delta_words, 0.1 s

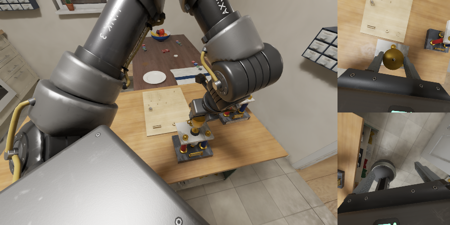R 578 373 53, 0 100 0, 76 0 -65, 110. L 118 375 328, -8 90 43, 98 0 20, 55. Base. Head 41 48. Camera 638, 0 74 67, 100 0 0

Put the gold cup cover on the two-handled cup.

R right 0 L down 1 open 11 B500500500
